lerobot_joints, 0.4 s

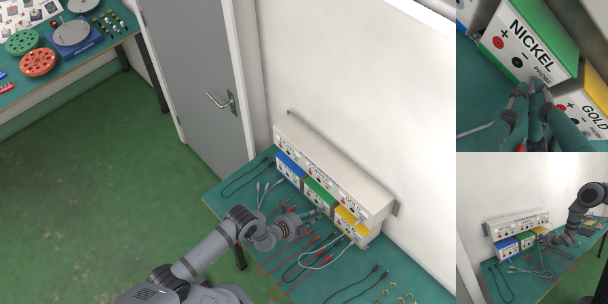R joints -29 114 82 88 20 -61 106, 233 -547 864, 2 -88 -47, 1 -47 88, 14. Torso joints 845. Base. Camera -430 100 2564, 53 -27 -80, -60 -79 -14
{"j1.pos": -28.9, "j2.pos": 114.5, "j3.pos": 82.2, "j4.pos": 88.1, "j5.pos": 19.6, "j6.pos": -61.1, "j7.pos": 106.2, "grip.pos": 11, "t1.pos": 845.0, "forward.pos": 0.0, "left.pos": 0.0, "turn_left.pos": 0.0}

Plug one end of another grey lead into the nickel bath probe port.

{"j1.pos": -27.4, "j2.pos": 113.1, "j3.pos": 82.8, "j4.pos": 86.1, "j5.pos": 19.6, "j6.pos": -60.1, "j7.pos": 105.4, "grip.pos": 0, "t1.pos": 844.9, "forward.pos": -0.1, "left.pos": 0.0, "turn_left.pos": 0.0}
